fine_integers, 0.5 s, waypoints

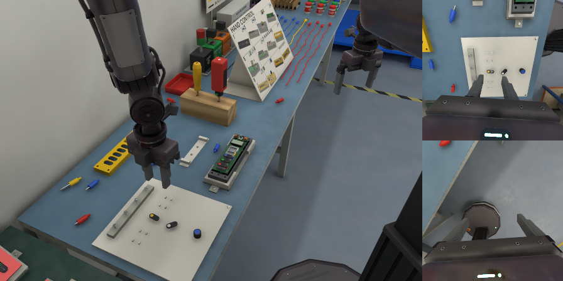R 402 -186 935, 0 0 -100, 0 -100 0, 110. L 235 484 912, 0 0 -100, -77 -63 0, 41. Base. Camera -353 550 1493, 74 -25 -63, -33 -94 -1
40235,-18589,93521,31409,1,-23,11000,23472,48450,91204,-28397,13435,7,4055,0,0,0

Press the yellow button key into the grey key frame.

40284,-18582,93489,31417,-5,-29,11000,22350,51000,86497,-28282,13568,42,4055,-3,0,0
